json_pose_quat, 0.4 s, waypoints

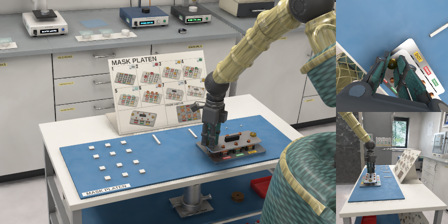R 682 -82 69, 1 1 -100, 54 -84 0, 20. Camera -551 823 963, 77 -45 -46, -48 -88 6
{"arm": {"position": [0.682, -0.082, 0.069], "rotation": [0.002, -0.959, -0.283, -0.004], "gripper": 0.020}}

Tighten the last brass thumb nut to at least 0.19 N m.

{"arm": {"rotation": [0.002, -0.959, -0.285, -0.005], "gripper": 0.030}}
